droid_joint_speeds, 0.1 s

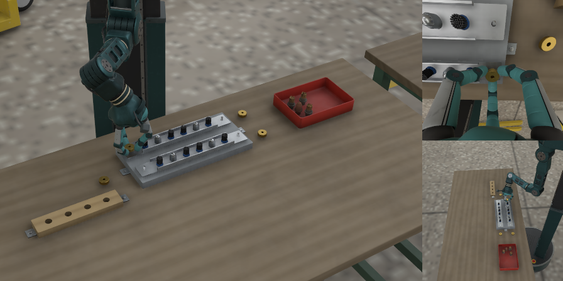R joints 14 -7 109 41 -107 88, 334 8 45, 0 0 -100, -3 -100 0, 22, tips 0 -19 152, 17 10 152, -17 10 153. Torso joints 813. Base. Camera 1784 60 1229, -77 9 -63, 8 100 4

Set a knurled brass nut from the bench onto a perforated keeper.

[0.00, 0.02, -0.03, 0.00, 0.00, 0.00, 0.95, 0.000, -0.009, -0.008, 0.000, 0.000, 0.000, -0.001, -0.001, -0.014, 0.000, 0.000, 0.000, 0.00]
